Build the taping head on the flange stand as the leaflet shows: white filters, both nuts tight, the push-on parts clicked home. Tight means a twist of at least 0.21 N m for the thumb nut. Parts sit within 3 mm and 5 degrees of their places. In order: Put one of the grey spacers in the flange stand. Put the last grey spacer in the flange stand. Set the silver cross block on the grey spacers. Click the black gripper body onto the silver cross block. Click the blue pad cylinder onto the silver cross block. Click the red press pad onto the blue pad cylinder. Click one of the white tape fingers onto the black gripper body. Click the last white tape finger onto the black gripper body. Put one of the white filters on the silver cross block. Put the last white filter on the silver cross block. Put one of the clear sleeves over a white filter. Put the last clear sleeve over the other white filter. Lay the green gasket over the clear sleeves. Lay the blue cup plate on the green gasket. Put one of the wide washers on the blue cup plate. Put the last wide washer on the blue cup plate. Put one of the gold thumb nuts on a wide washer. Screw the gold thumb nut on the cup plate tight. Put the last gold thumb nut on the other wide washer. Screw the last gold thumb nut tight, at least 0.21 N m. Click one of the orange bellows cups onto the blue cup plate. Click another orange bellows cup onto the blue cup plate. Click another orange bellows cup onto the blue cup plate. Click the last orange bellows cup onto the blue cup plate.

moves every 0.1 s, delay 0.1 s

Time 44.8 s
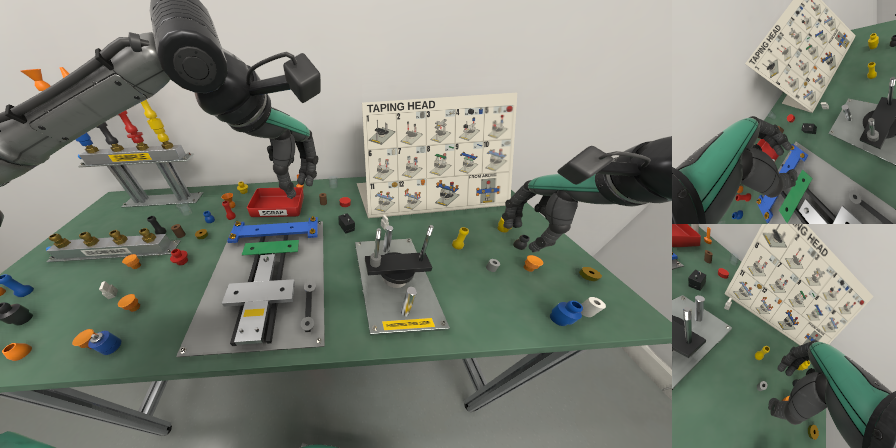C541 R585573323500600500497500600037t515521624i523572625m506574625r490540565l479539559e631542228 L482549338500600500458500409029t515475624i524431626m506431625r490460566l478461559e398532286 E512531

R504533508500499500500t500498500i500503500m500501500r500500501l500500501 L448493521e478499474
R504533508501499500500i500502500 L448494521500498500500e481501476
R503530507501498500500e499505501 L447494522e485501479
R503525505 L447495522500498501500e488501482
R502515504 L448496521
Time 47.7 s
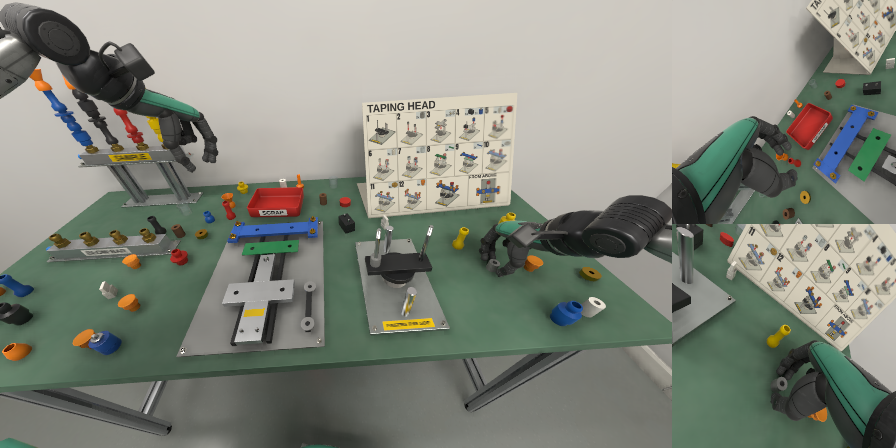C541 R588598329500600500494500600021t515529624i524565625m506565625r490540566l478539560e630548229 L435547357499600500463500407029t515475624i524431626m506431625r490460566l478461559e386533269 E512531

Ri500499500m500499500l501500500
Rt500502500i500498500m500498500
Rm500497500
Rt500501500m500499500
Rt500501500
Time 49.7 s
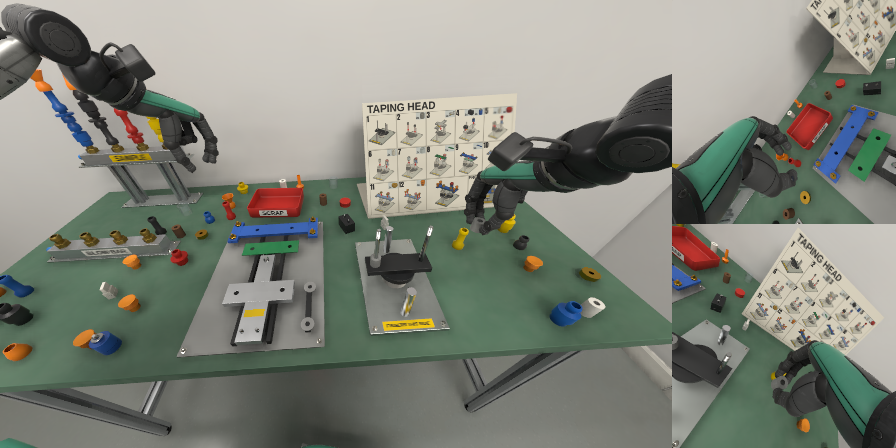C541 R561560325500600500494500600012t515533624i524561625m506560625r490542556l478541551e625540246 L435547357499600500463500407029t515475624i524431626m506431625r490460566l478461559e386533269 E512531

R457467494
R458476494
R469494496
R482509498e492499510
R493511499t501508498r500501500
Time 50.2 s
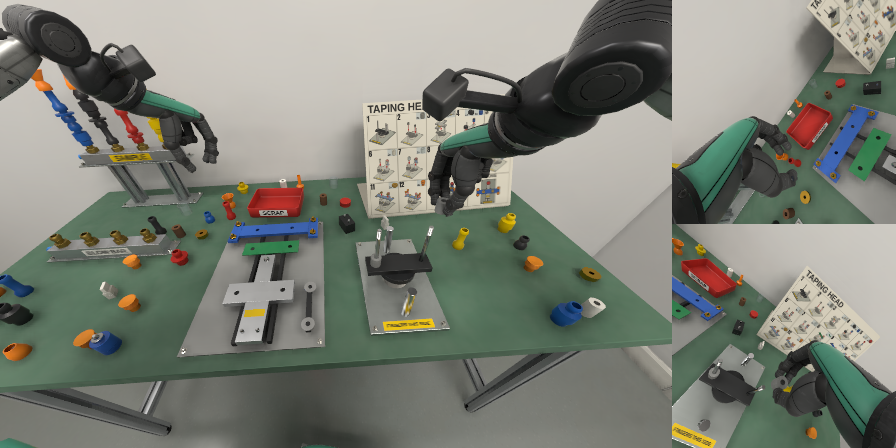C541 R545555323500600500494500600012t515533624i524561625m506560625r490542556l478542551e617536259 L435547357499600500463500407029t515475624i524431626m506431625r490460566l478461559e386533269 E512531

Rt501506499i499496499m500498499
hold
Rt501507498
hold
R500502499
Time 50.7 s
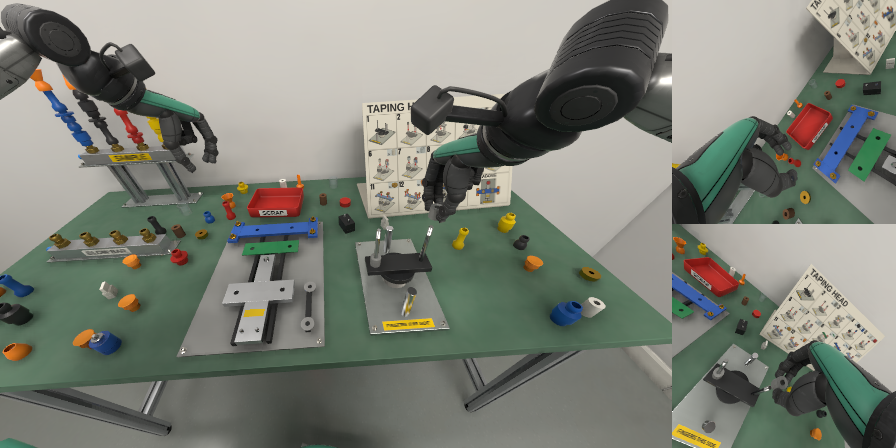C541 R545555323500600500494500600013t515533624i523561625m506560625r490543556l478542551e617537259 L435547357499600500463500407029t515475624i524431626m506431625r490460566l478461559e386533269 E512531

R501505499
R501506499
R500505500
R500505500
R500505499
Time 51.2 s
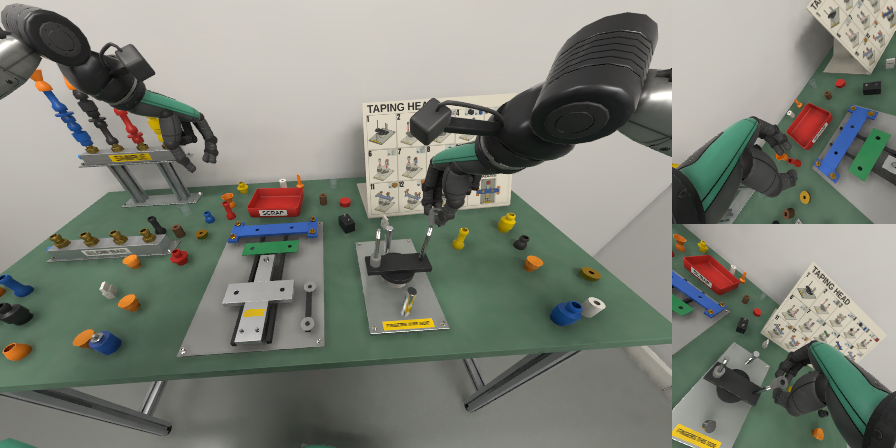C541 R545559323500600500494500600013t515533624i523561625m506560625r490543556l478542551e617538258 L435547357499600500463500407029t515475624i524431626m506431625r490460566l478461559e386533269 E512531

R500506499
R500505499
R500505500
R500505500
R500506500
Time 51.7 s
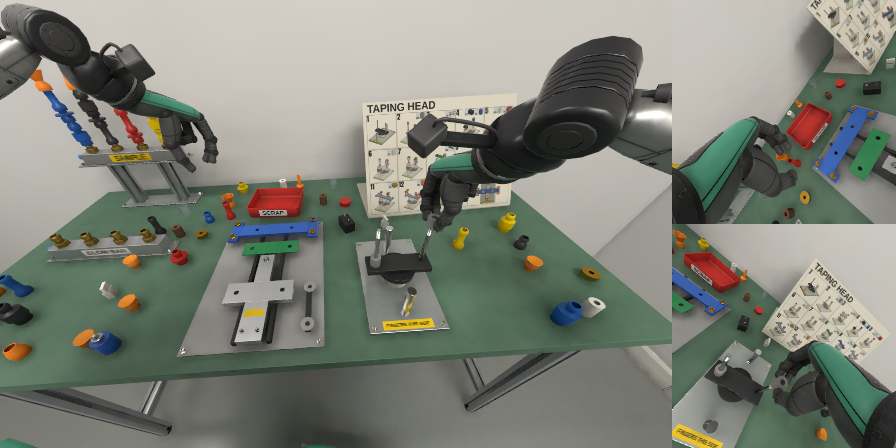C541 R545561322500600500494500600013t515533624i523561625m506560625r490543556l478542551e618539257 L435547357499600500463500407029t515475624i524431626m506431625r490460566l478461559e386533269 E512531

R500506499
R500506499
R500505500
R500505500
R500505500
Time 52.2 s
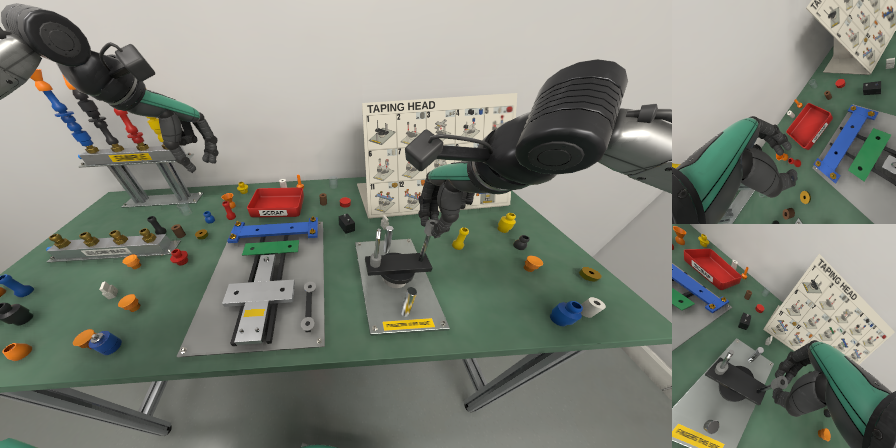C541 R545565322500600500494500600013t515533624i523561626m506560625r490543556l478542551e618541257 L435547357499600500463500407029t515475624i524431626m506431625r490460566l478461559e386533269 E512531

R500505500
R500505499
R500506499
R500506500
R500505500
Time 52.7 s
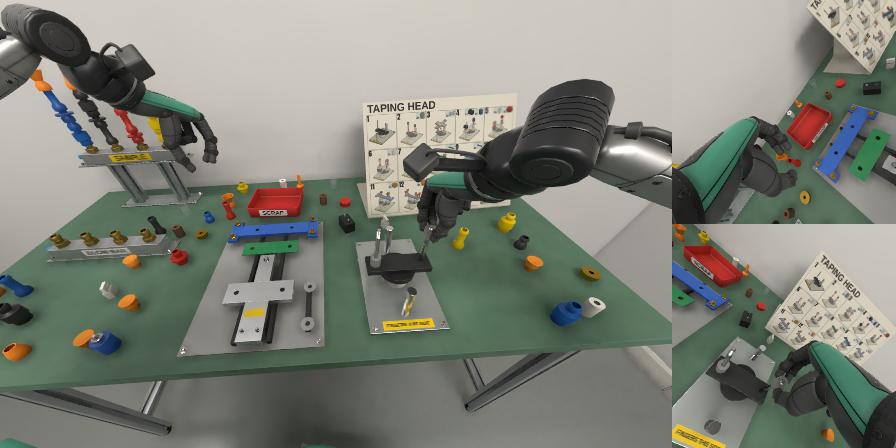C541 R545567322500600500494500600013t515533624i523561626m506560625r490543556l478542551e618542256 L435547357499600500463500407029t515475624i524431626m506431625r490460566l478461559e386533269 E512531

R500505499
R500505499
R500505500
R500506500
R500506499
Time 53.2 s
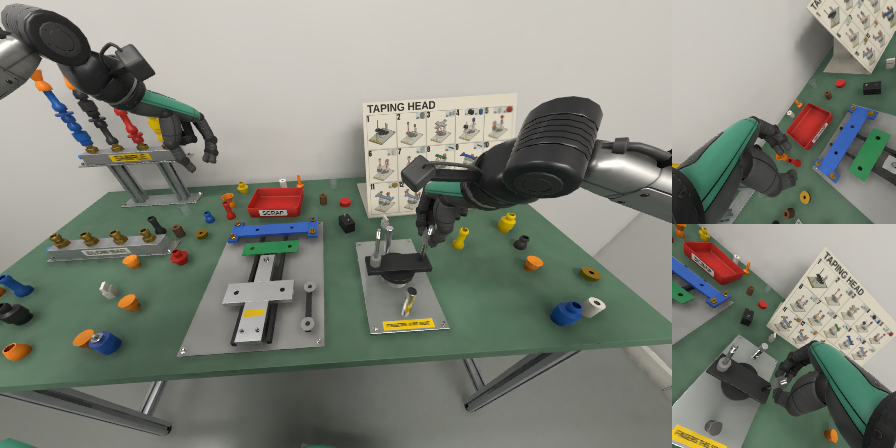C541 R545570322500600500494500600013t515533624i523561626m506560625r490543556l478542551e618543256 L435547357499600500463500407029t515475624i524431626m506431625r490460566l478461559e386533269 E512531

R500505499
R500505500
R500505500
R501505500
R500505499
